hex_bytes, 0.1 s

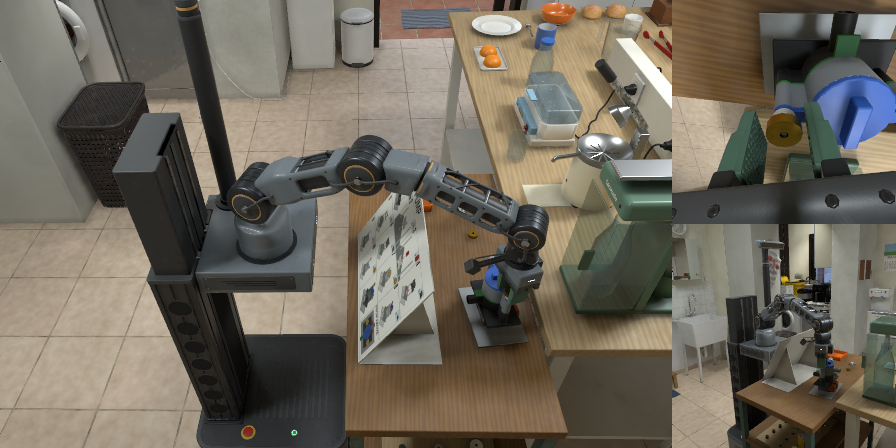R 346 920 744, 1 100 -1, -29 1 96, 35. Base. Camera 1964, -3 69 73, 100 4 0

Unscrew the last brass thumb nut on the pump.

8008008007FF804848CCB800800800
